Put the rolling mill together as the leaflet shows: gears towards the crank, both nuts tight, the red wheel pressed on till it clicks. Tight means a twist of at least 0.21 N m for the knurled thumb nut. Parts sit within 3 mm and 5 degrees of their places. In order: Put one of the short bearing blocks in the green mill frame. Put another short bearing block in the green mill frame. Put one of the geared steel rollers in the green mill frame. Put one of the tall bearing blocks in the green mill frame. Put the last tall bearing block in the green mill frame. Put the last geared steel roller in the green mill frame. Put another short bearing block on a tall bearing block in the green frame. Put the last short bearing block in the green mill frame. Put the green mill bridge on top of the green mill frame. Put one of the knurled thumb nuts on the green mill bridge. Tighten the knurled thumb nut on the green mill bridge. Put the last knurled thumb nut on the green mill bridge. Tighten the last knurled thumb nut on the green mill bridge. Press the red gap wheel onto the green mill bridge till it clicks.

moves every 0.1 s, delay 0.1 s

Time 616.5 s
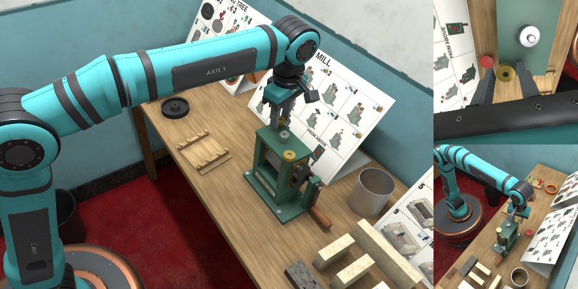C547 R538648405501600500434500424035

R499499500499426500500
R499499500499443500500
R498499500499465500500
hold
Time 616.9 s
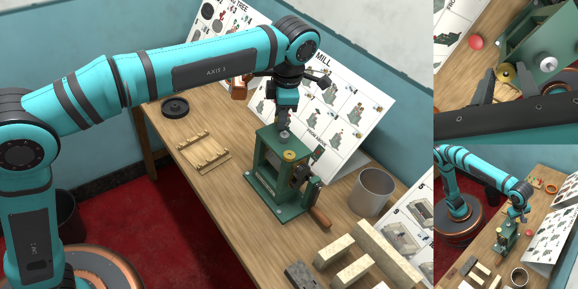C547 R538648405501600500502500400035

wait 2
R499498500500500500500
hold
R499498500500500500465
hold
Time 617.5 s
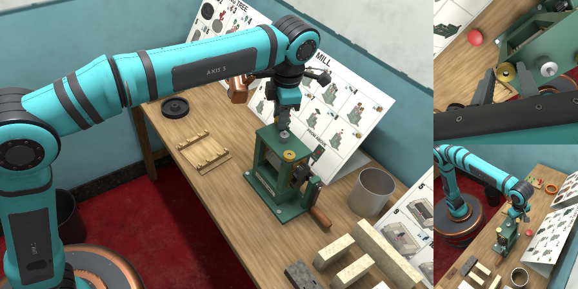C547 R538648405500600500510500401035

hold
R499499500
R499499500500501500500
R499499500500518500500
R499499500500541500500
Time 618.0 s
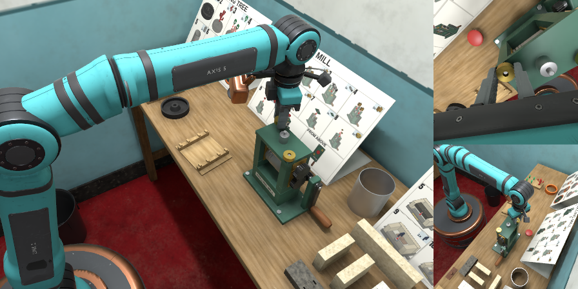C547 R538648405500600500510500400027

R499499500500561500500
R499499500500571500500
R499499500500574500500
R499499500501575500500
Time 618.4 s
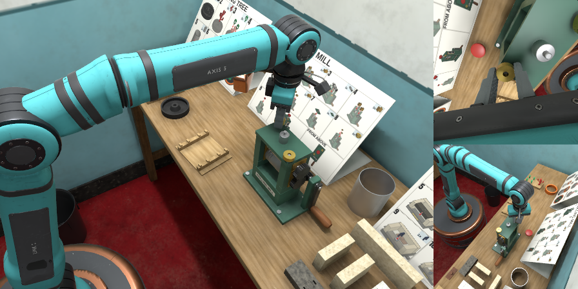C547 R538648405500600500459500409027

R499499500501575500500
R499499500500576499500
R499499500500576499500
R498499500500576499500
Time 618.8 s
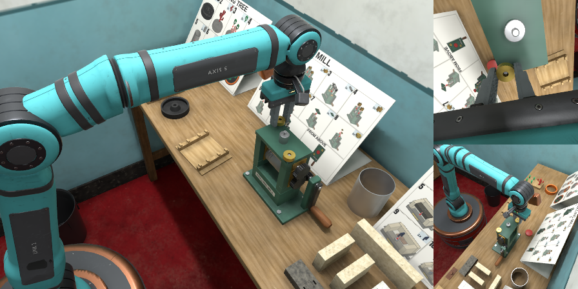C547 R538648405500600500406500467027

R498499500500576499500
R498499500500576499500
R498499500500576499500
R498499500500576500500
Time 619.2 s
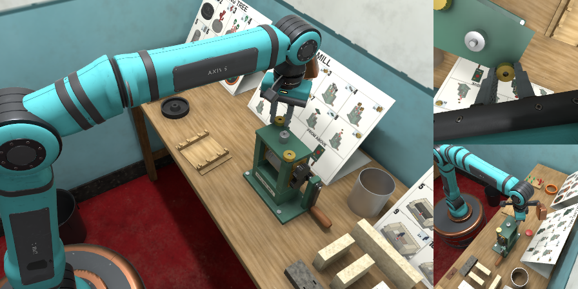C547 R538648405500600500412500547027

R498499500500576500500
R498499500500576500500
R498499500500575500500
R498499500500575500500
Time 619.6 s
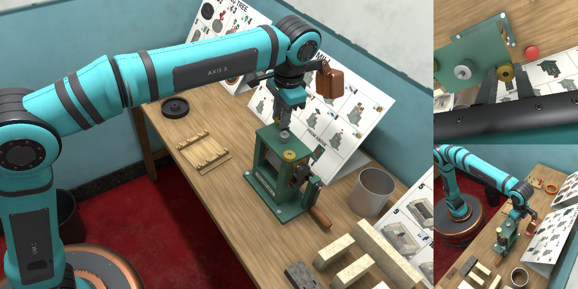C547 R539648405500600500474500597027

R498499500500575500500
R498499500500576500500
R498499500500576500500
R498499500500576500500
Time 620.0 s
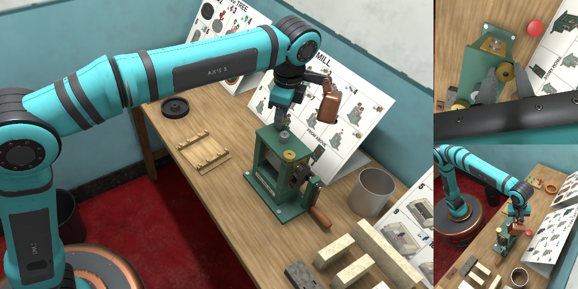C547 R539648405500600500552500585027

R498499500500576500500
R498499500500576500500
R498499500500576500500
R498499501500576500500
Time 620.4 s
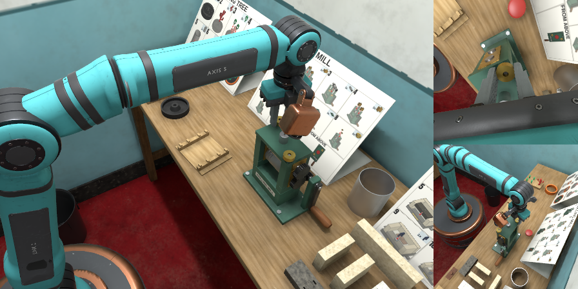C547 R538648405500600500598500520027

R498499501500576500500
R498499501500563500500
R499499500500542500500
hold
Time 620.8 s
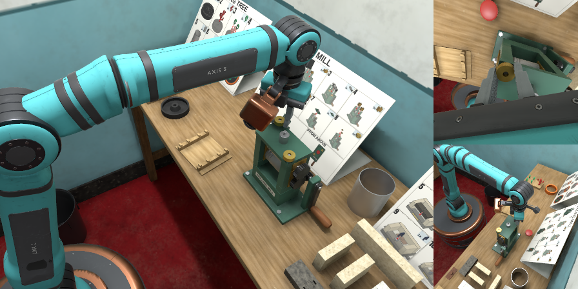C547 R538649405500600500582500443027

R499499500
hold
hold
hold
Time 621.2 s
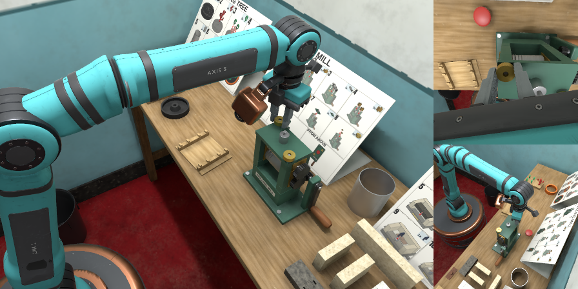C547 R538649405500600500571500429027

R499499500500500500515
R499499500500500500508
hold
hold
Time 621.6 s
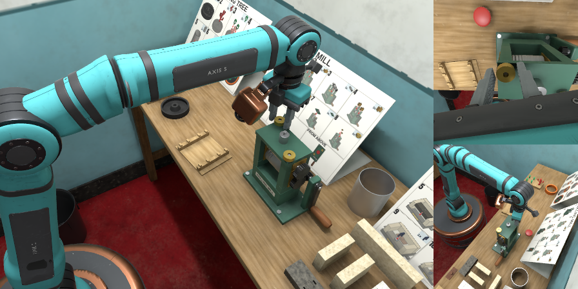C547 R538649405500600500571500429035

R498498500500488500500
R498499500500466500500
R498499500500445500500
R499499500500431500500
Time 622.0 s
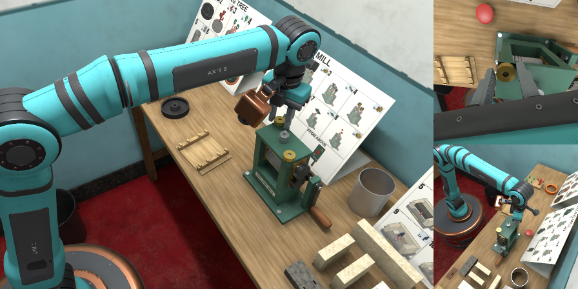C547 R538649405500600500582500443035

R499498500500426500500
R499498500500425499500
R499498500500424499500
R498499500500424499500
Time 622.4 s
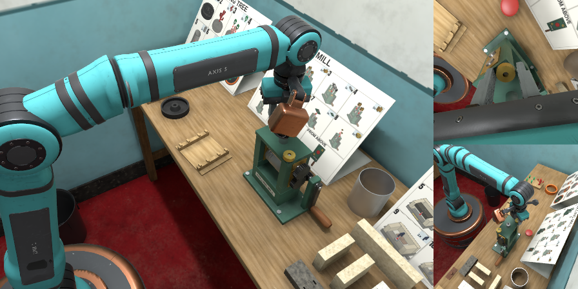C547 R538649405500600500598500518035

R498499500500424500500
R498499500500424500500
R499499500500424500500
R499498500500424499500
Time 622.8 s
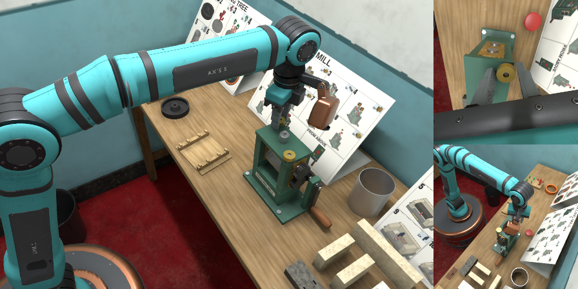C547 R538649405500600500554500584035

R499498500500425499500
R499498500500425500500
R499499500500425500500
R499499500500424500500
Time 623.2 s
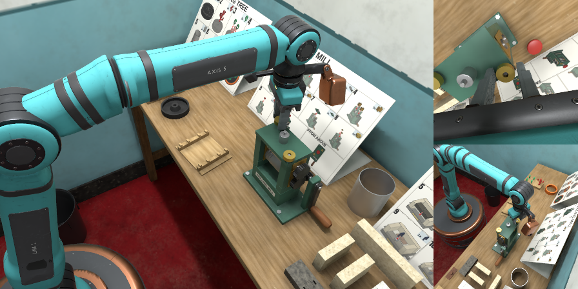C547 R538649405500600500476500597035

R499499500500424500500
R498498499500424500500
R498499499500424500500
R499499500500424500500
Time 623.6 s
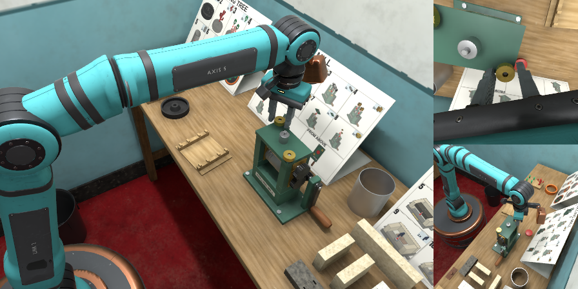C547 R538649405500600499412501548035

R499499500500424500500
R499498500500425501500
R499498500500425501500
R499498500500425501500
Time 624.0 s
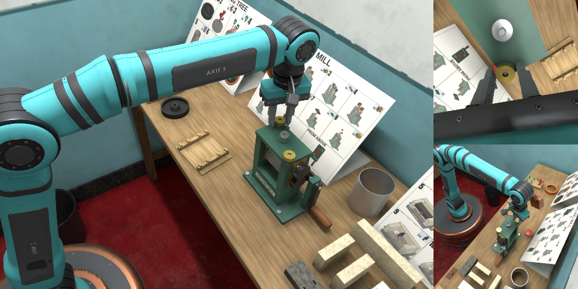C547 R538649405501600500405500469035

R499499500500424500500
R499499500500424500500
R499499500500424500500
R499499500499431500500
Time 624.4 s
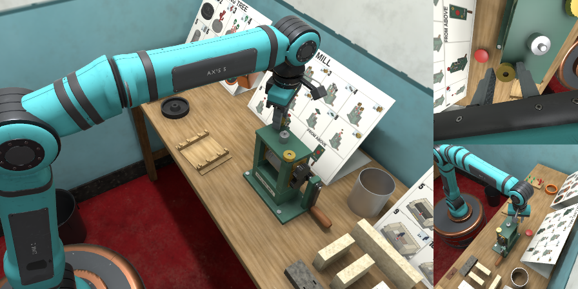C547 R538649405500600500458500409035

R499499500499451500500
hold
hold
hold
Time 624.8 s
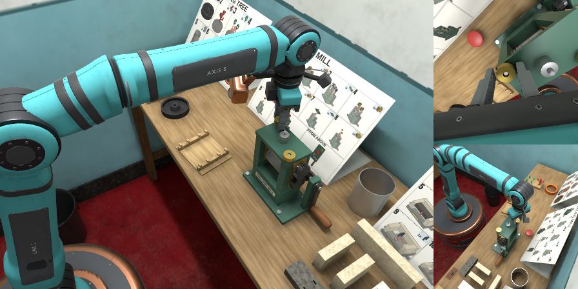C547 R538649405500600500509500400035

hold
hold
R498498500500500500465
hold
hold
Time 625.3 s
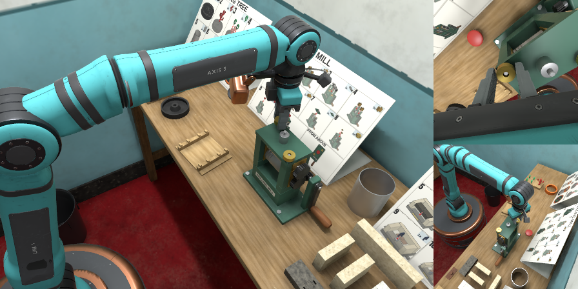C547 R538649405500600500510500400028

hold
R498498500500507500500
R498498500500527500500
R498498500501549500500
R498498500501566500500
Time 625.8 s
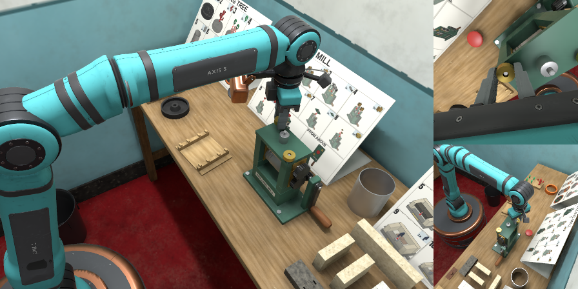C547 R538649405500600500503500400027

R498498500501573500500
R498498500501576500500
R498498500501576499500
R498499500500576499500
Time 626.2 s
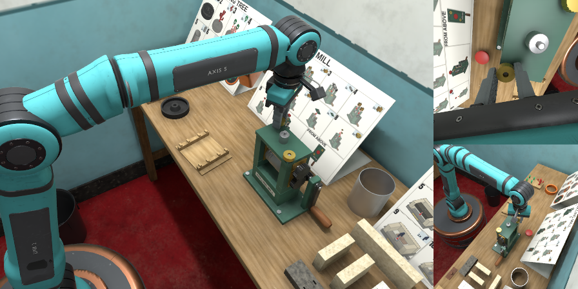C547 R538649405500600500436500423027

R498499500500576499500
R498499500500576499500
R498499500500577499500
R498499500500577499500
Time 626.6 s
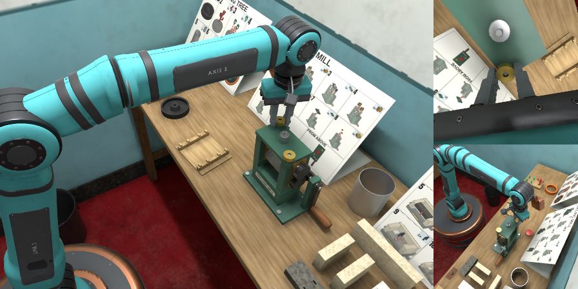C547 R538649405500600500400500495027

R498499500500577499500
R498499500500576499500
R498499500500576499500
R498499500500576499500
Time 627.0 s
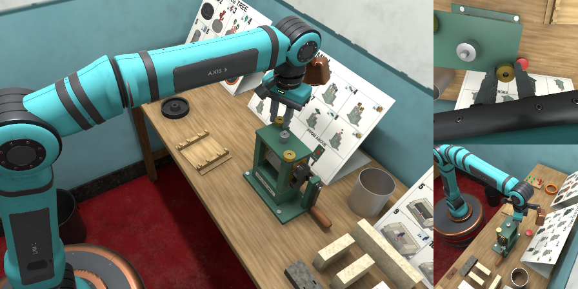C547 R538649405500600500428500570027

R498499500500577500500
R498499500500577500500
R498499500500577500500
R498499500500576500500
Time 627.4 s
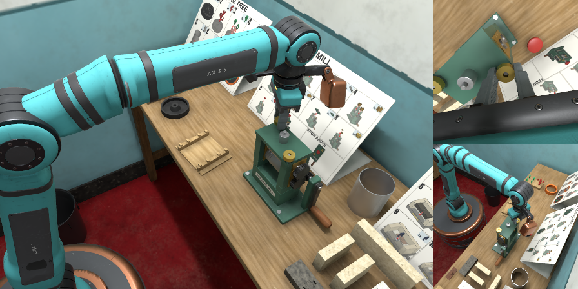C547 R538649405500600500502500600027

R498499500500576500500
R498499500500576500500
R498499500500576500500
R498499500500576500500
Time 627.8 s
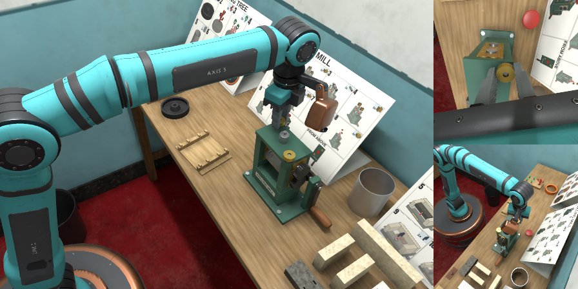C547 R538649405500600500575500567027

R498499500500576500500
R498499500500576500500
R498499500500576500500
R498499500500574500500
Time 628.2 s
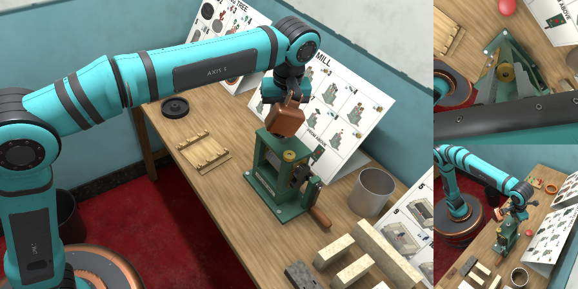C547 R538649405500600500600500491027

R498499500500556500500
R498499500500534500500
hold
hold
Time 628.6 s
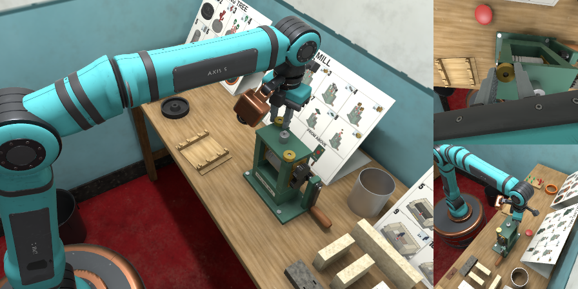C547 R538649405500600500573500432027

hold
hold
R498499500500500500514
R498499500500500500508
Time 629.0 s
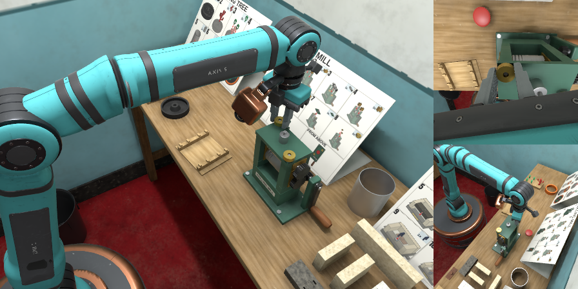C547 R538649405500600500570500429027

hold
R499498500
R499498500500497500500
R499498500500479500500
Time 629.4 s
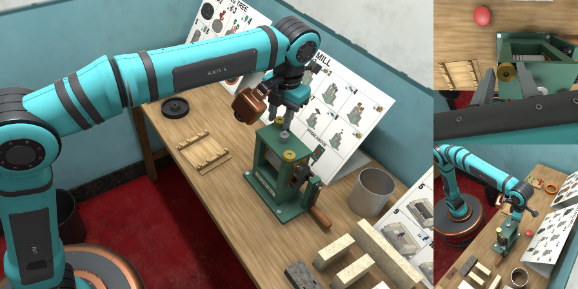C547 R538649405500600500570500429035

R499499500500457500500
R499499500500438500500
R499499500500428500500
R499499500500425500500
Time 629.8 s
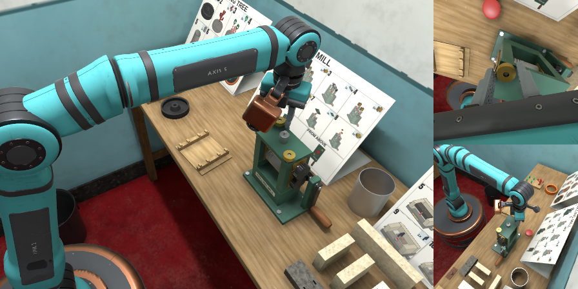C547 R538649405500600500594500465035

R499498500500424499500
R499498500500424499500
R498498500500424499500
R498499500500424500500
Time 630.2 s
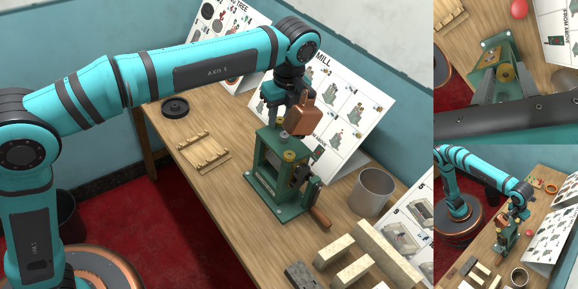C547 R538649405500600500589500545035

R498499500500424500500
R499499500500424500500
R499498500500424500500
R499498500500425500500
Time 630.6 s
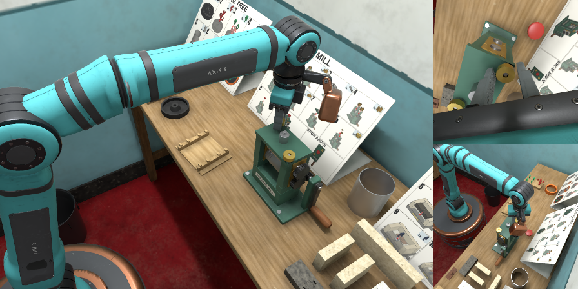C547 R538649405500600500528500596035

R499499500500425500500
R499499499500424500500
R499499499500424500500
R499498499501424500500
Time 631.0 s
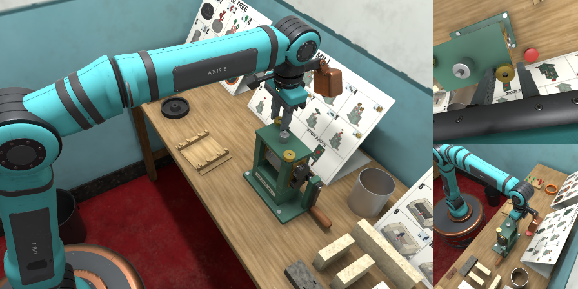C547 R538649405500600499449501586035

R499498500501427500500
R499499500500445500500
R498499500500467500500
hold
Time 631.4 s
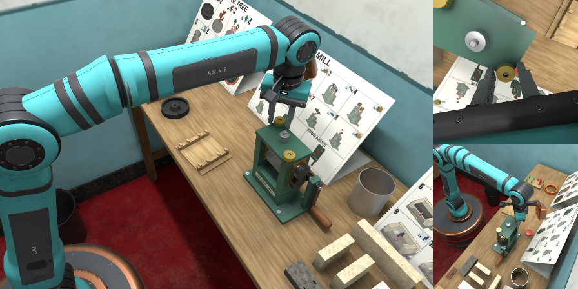C547 R538649405500600500405500530035

hold
hold
hold
R499499500500500500465
hold
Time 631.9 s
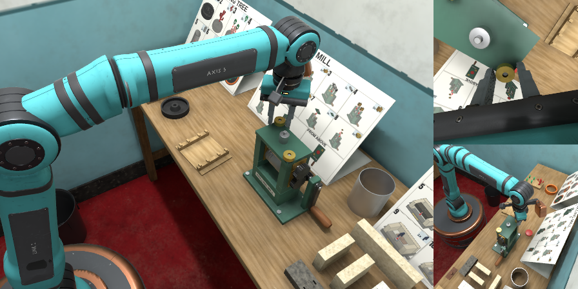C547 R538649405500600500403500523035

hold
hold
R498498500500503500500
R498498500500519500500
R498498500500540500500
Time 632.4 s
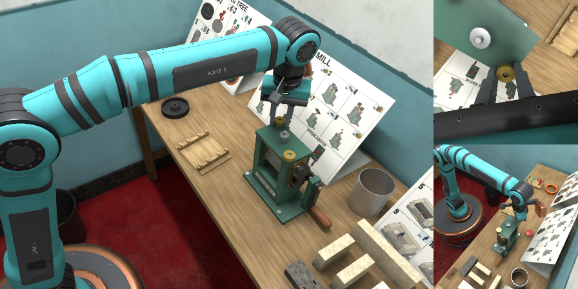C547 R538649405500600500403500523027

R498499500500558500500
R498499500500567500500
R498499500500571500500
R499499500500571500500
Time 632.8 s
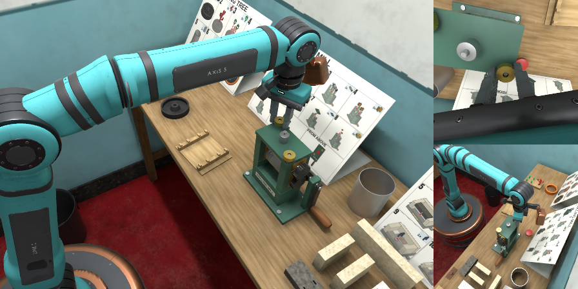C547 R538649405500600500426500567027

R499499500500572500500
R499499500500572500500
R499499500500571499500
R498499500500571499500
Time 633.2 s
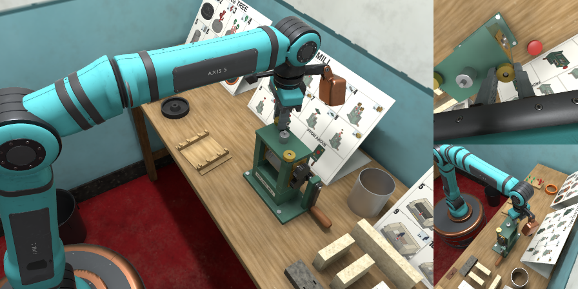C547 R538649405500600500494500600027

R498499500500571499500
R498499500500571500500
R498499500500571500500
R498499500500570500500
